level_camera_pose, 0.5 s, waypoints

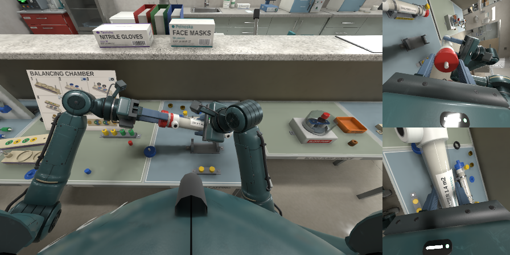R 29 367 334, -41 74 52, 12 -52 84, 39. L -93 307 314, 91 40 13, 41 -77 -50, 54. Base. Head 0 48. Camera 572, 0 74 67, 100 0 0
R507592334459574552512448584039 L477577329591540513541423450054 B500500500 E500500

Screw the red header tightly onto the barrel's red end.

R507592334459575552512448584030 L477577329590541514543418461063 E499500
